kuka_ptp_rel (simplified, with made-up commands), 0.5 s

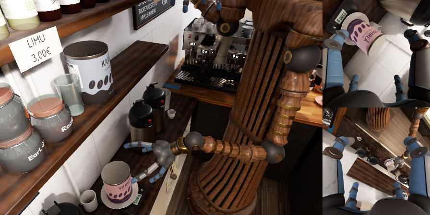R joints 51 121 -43 114 141 -110 49, 388 -135 876, 0 2 -100, 80 61 2, 195, tips 0 -110 179, 109 0 179, 0 109 179, -109 0 179. L joints 65 17 -78 110 -158 55 70, 778 135 266, 78 -33 -53, 51 83 23, 195, tips 0 110 179, 109 0 179, 0 -110 179, -110 0 179. Torso joints 645. Camera 949 747 1081, -33 -72 -61, -91 41 1

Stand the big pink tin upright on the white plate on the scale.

R: PTP_REL {A1 -0.01, A2 -0.06, A3 -0.08, A4 0.05, A5 -0.07, A6 0.04, A7 -0.03}
L: PTP_REL {A1 1.73, A2 -0.35, A3 -0.10, A4 4.24, A5 0.24, A6 4.40, A7 0.18}
